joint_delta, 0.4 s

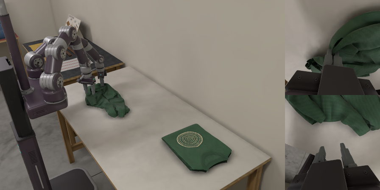R joints -39 34 22 104 -1 20 0, 348 43 174, 1 0 -100, 64 -77 0, 44. L joints 10 63 22 60 0 36 -37, 541 275 74, 0 0 -100, -46 -89 0, 7. Torso joints 824. Base. Camera -229 -1668 1137, 44 75 -50, 84 -54 -6

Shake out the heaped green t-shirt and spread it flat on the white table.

R500500500500500500500500 L504521481471500524566498 B500500500
